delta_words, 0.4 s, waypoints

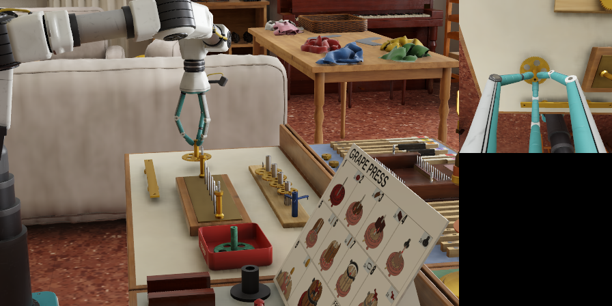R -103 534 2118, 0 100 0, -36 0 -93, 9, tips 0 -11 199, 8 5 200, -10 6 199. Camera 616, 0 26 97, 100 2 0

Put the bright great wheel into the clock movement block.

R right 3 up 93 near 22 tipaway 0 close 9t500507498i491493496m511495496
